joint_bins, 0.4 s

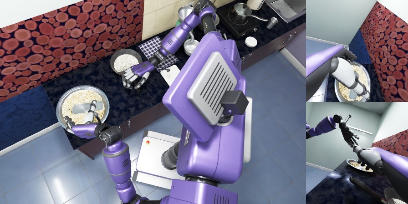R joints 54 80 -109 112 41 34 30, 494 -347 98, 19 66 -73, 64 48 60, 0, tips 113 167 139, 40 140 183, 9 148 195, -23 137 185, -55 121 159. L joints 28 15 -43 122 0 -84 124, 752 -4 316, 47 -75 -46, -70 -64 33, 168, tips 26 19 216, 37 -182 218, 7 -183 219, -22 -184 213, -49 -181 180. Torso joints 709. Camera 319 353 1549, 1 -40 -92, -97 -22 9

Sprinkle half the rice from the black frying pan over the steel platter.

119 120 129 117 132 135 122 0 128 128 128 128 128 128 128 128 128 128 128 128 128 128 128 128 128 128 128 128 128 128 255 128 128 128 128 128 128 128 128 128 128 128 128 128 128 128 128
